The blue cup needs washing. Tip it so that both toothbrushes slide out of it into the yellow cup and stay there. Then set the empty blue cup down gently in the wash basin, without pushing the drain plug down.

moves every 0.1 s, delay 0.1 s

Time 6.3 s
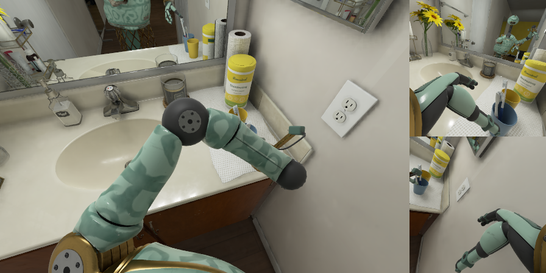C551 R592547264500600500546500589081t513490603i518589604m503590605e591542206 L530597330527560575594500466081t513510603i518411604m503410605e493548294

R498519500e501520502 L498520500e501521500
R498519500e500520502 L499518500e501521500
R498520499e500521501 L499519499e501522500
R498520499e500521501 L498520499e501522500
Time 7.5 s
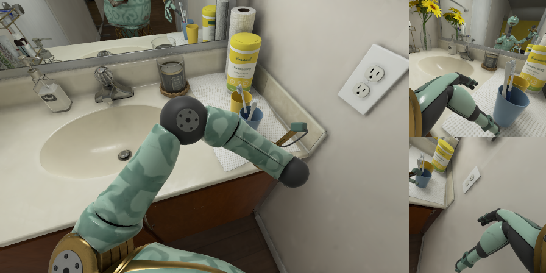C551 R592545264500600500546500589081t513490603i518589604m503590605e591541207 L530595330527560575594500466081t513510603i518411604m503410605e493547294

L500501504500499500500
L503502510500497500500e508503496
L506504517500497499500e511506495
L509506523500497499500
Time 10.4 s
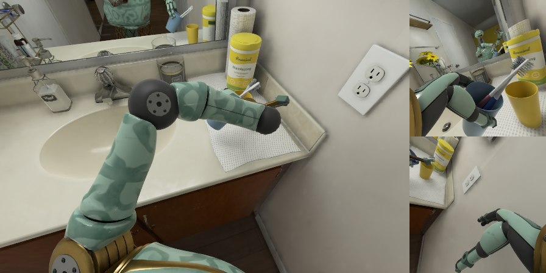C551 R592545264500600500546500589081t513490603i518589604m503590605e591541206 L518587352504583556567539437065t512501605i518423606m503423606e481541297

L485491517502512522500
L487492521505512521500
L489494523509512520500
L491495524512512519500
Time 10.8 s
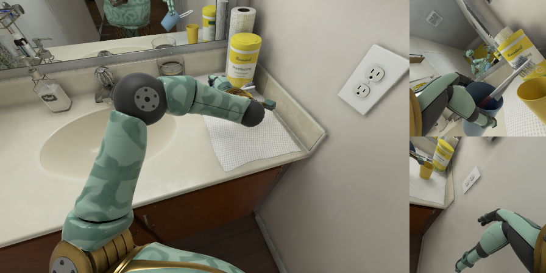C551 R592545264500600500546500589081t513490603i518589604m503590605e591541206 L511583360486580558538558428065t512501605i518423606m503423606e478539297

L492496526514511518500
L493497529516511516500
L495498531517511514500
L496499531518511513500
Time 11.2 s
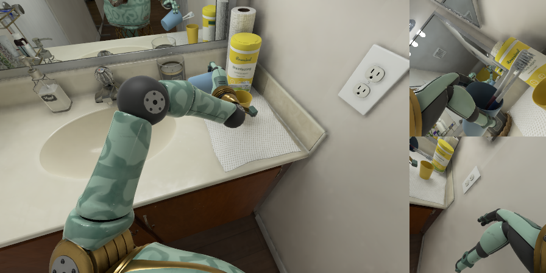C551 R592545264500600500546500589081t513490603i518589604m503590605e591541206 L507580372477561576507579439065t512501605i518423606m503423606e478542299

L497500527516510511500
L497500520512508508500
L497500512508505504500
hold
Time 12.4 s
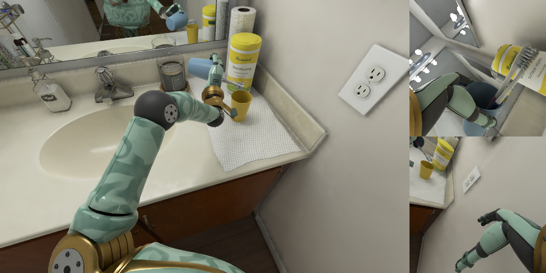C551 R592545264500600500546500589081t513490603i518589604m503590605e591541206 L507580386482535592481591462065t513500605i517423606m503423605e479551304

L503508492502505504500
L504507491503505506500
L504504493504504507500
L504502494504502508500
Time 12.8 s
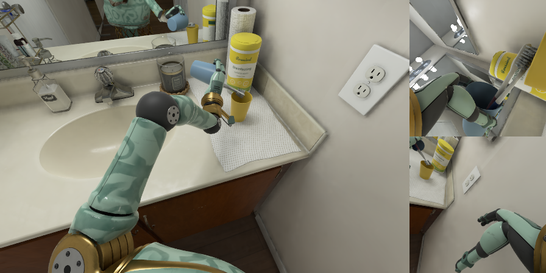C551 R592545264500600500546500589081t513490603i518589604m503590605e591541206 L509582383486530594472590467065t513500605i517423606m503423605e480552304

L504500495505501509500
L505498495505500510500
L505497496506500511500
L505496496506500512500t499489501i500506501
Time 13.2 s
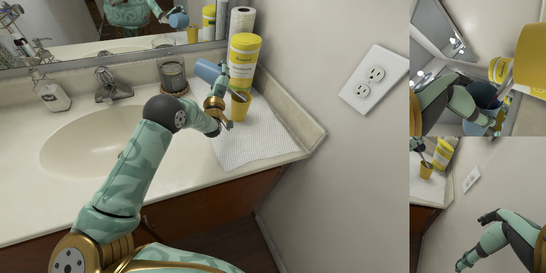C551 R592545264500600500546500589081t513490603i518589604m503590605e591541206 L511582381484521596458587474065t513500605i517423606m503423605e483553303

L505496495506500512500
L507496494507500513500
L510495494508500514500
L513494493508500514500
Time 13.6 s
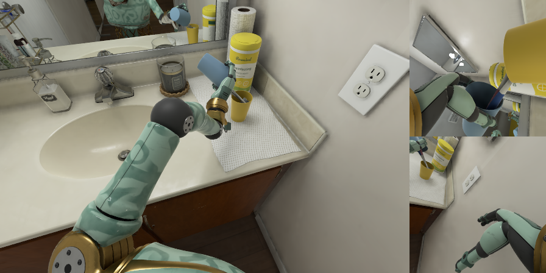C551 R592545264500600500546500589081t513490603i518589604m503590605e591541206 L515580379481507598442579483065t513500605i517422606m503423605e486553302

L515494491507500514500
L516495491508500514500
L516495491508500514500
L516496491507500514500
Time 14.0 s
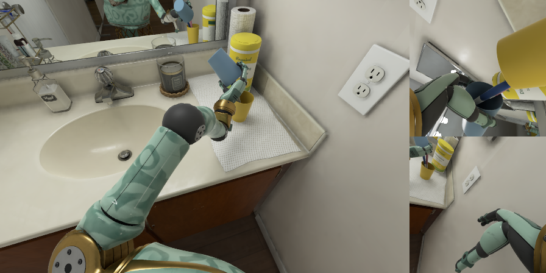C551 R592545264500600500546500589081t513490603i518589604m503590605e591541206 L522577376481491598426566491065t513500605i517422606m503423605e491554299

L515497491507500514500
L513498492506500512500
L510498494505501509500
L505499496503501505500
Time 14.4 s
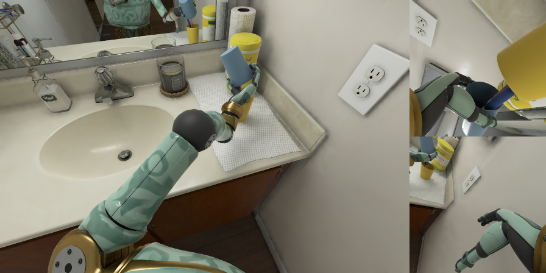C551 R592545264500600500546500589081t513490603i518589604m503590605e591541206 L529575373484479596414551497065t513500605i517422606m503423605e496555296

L500500498501500502500
hold
Lt498489501i501506501
hold
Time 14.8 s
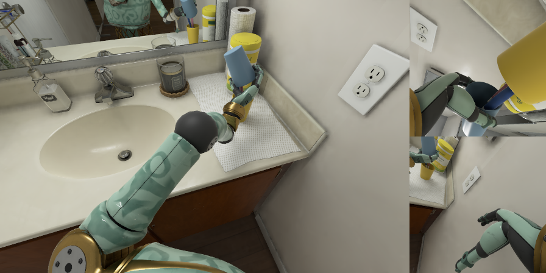C551 R592545264500600500546500589081t513490603i518589604m503590605e591541206 L530575372485476596412548498065t513500605i517422606m503423605e496556296

L497499500500500499500
L494498502499500497500
L491497503497500495500
L488497504497500493500t501489501i499506500m500505500
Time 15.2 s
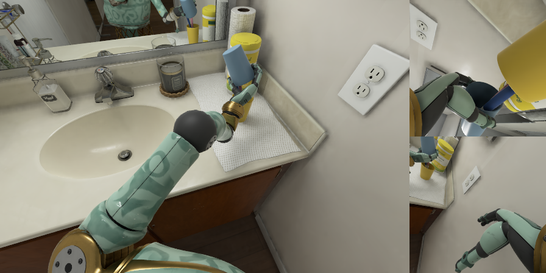C551 R592545264500600500546500589081t513490603i518589604m503590605e591541206 L529575373484478596414551498065t511500605i518422606m503423605e496555296

L487497505497499492500
L486497505496499493500
L486497505496500493500
L486498505496500493500
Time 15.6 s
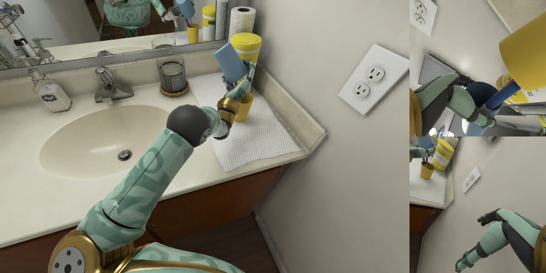C551 R592545264500600500546500589081t513490603i518589604m503590605e591541206 L524574376482485597420559494065t512500605i517422606m503423605e493554297

L486498506497500493500
L485497506497500493500
L485495506496500492500e488497506
L485492505496500491500
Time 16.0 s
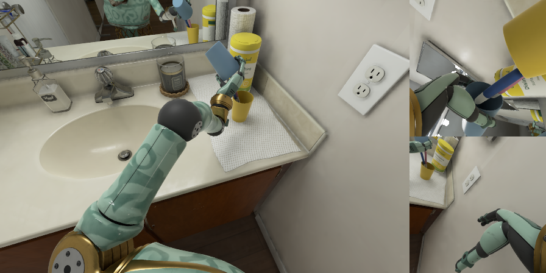C551 R592545264500600500546500589081t513490603i518589604m503590605e591541206 L518573379481493598427567491065t512500605i517422606m503423605e490552299

L484489506495500491500
L484485507494500489500
L483479507493500486500t502489501
L481473508492500484500
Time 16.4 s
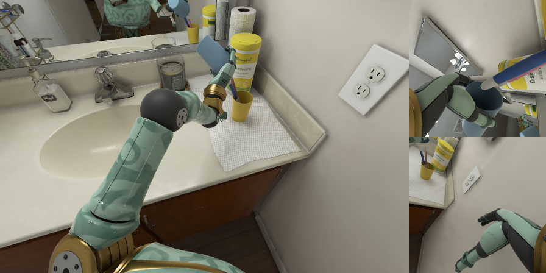C551 R592545264500600500546500589081t513490603i518589604m503590605e591541206 L512568382480504598438577485065t512500605i517422606m503423605e484547300

L476480504489503482500
L469497497487506479500
L465511491486509478500
L464519489486511477500t499489501
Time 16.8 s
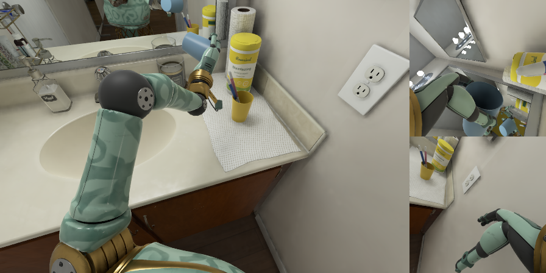C551 R592545264500600500546500589081t513490603i518589604m503590605e591541206 L501564382491526596461588473065t514500605i517422606m503423605e473539298

L463522488486511477500
L462523488484511478500
L462522488482512479500
L461521487480512481500
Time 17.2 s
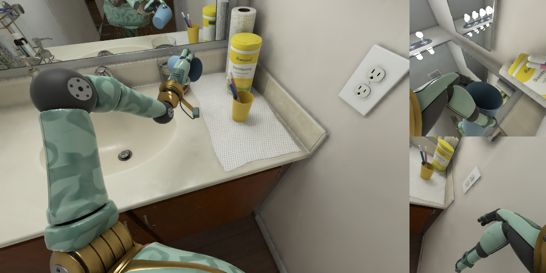C551 R592545264500600500546500589081t513490603i518589604m503590605e592541206 L487574377520546587486589457065t513500605i517422606m503423605e452538297

L459521487478511482500e442518481
L459521487478511483500e445525477
L462520487479509485500e467515480
L465518488480505487500e495493488
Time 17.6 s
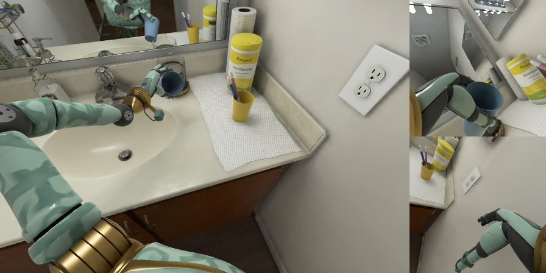C551 R592545264500600500546500589081t513490603i518589604m503590605e592541206 L471584371548560563499573431065t513500605i517422606m503423605e427545289

L465514488480502488500e508484495
L461514486478501487500e510486498
L455516484476500485500e512491505
L454515483477496482500t499490501e514495510
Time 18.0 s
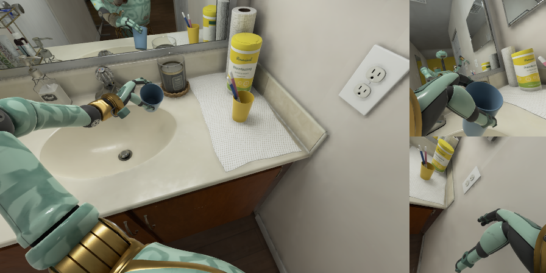C551 R592545264500600500546500589081t513490603i518589604m503590605e592541207 L454591365563566541509546412065t513500605i517422606m503423605e426542285

L455512482478491480500e513499512
L457512483480489480500e510505514
L460514484483488481500e505512515
L475526489489492487500e496521513
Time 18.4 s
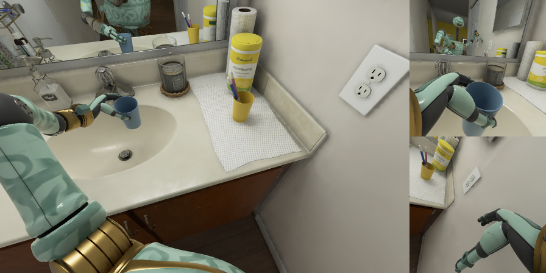C551 R592545264500600500546500589081t513490603i518589604m503590605e592541207 L434598357577556530530511405065t512501605i517422606m503423605e431541289

L491540495495497495500
L499545498
L501542499
L500533498
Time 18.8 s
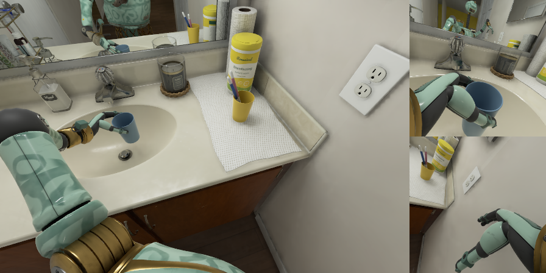C551 R592545264500600500546500589081t513490603i518589604m503590605e592541207 L430614355580552530535501406065t512500605i517422606m503423605e427552293

L500524498
L501513498
hold
L501499499
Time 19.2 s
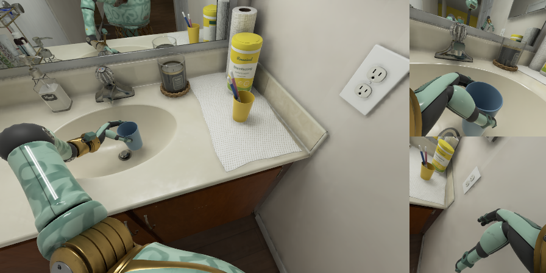C551 R593545264500600500546500589081t513490603i518589604m503590605e592541207 L430624355580552531535501406065t512500605i517422606m503423605e423561294

hold
hold
L500503498
L501507498
L501511498
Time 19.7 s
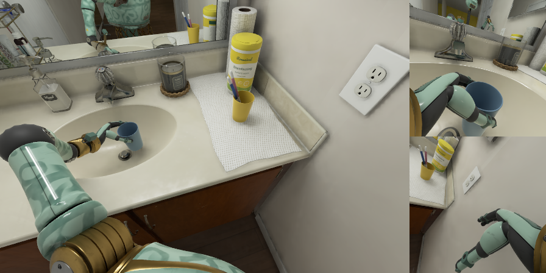C551 R593545264500600500546500589081t513490603i518589604m503590605e592541207 L430625355580552530535501406065t512500605i517422606m503423605e423562294

L502513498
L502514498501500499500
L502513498e492515494
L501511498500500500500t501490501e492514494
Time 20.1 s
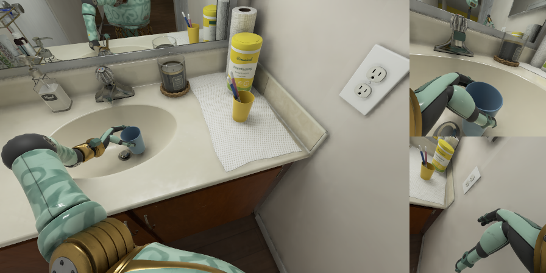C551 R593545264500600500546500589081t513490603i518589604m503590605e592541207 L430631355580551531535501406065t512500605i517422606m503423605e421567293

L500508498
L500506498
L500503499
L500501498
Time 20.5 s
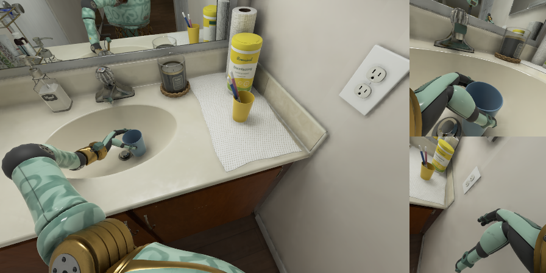C551 R593545264500600500546500589081t513490603i518589604m503590605e592541207 L430635355580551531535501406065t512501605i517422606m503423605e418572291

hold
hold
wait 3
L502499498
L503498498
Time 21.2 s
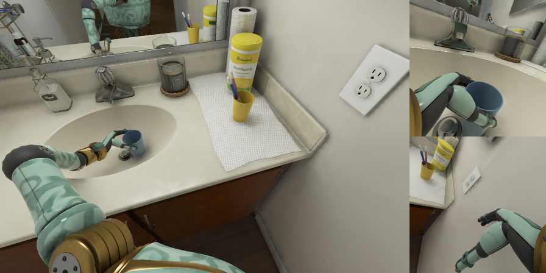C551 R593545265500600500546500589081t513490603i518589604m503590605e592541207 L430635355580551531535501406065t512501605i517422606m503423605e418573290

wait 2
L501499498
Lt500495500i500503500m500502500
Lt500501500i500499500m500499500
Lt500502500i500498500m500498500
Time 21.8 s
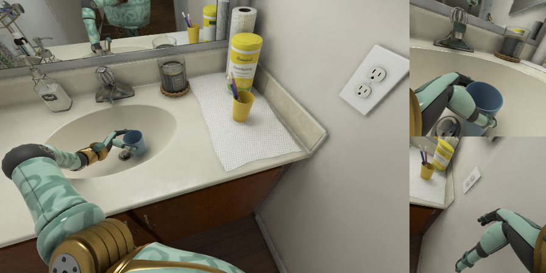C551 R593545264500600500546500589081t513490603i518589604m503590605e592541207 L431635355580551531535501406066t512501605i517422605m503423605e418572290

Lt500503500i500497500m500497500
Lt500503500i500496500m500496500
Lt500504499i500495500m500493500
Lt500504499i500496500
